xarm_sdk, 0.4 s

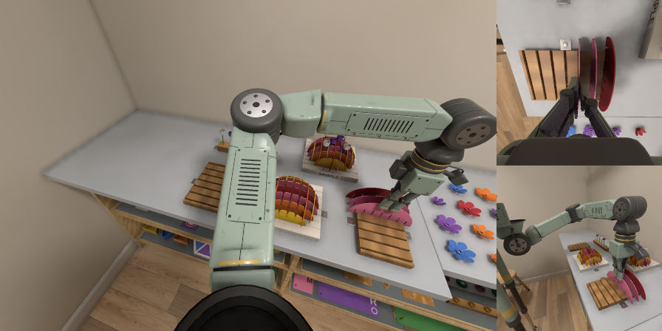R 516 -399 81, 0 0 -100, 93 -36 0, 2. Base. Camera 238 -5 514, 72 -4 -70, -6 -100 0
arm.set_servo_cartesian([516.0, -398.7, 80.9, 180.0, 0.1, 69.0])
arm.set_gripper_position(11)
base.move(0.0, 0.0, 0.0)

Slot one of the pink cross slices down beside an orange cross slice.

arm.set_servo_cartesian([516.0, -398.7, 96.9, 180.0, 0.1, 69.1])
arm.set_gripper_position(0)
base.move(0.0, 0.1, 0.0)
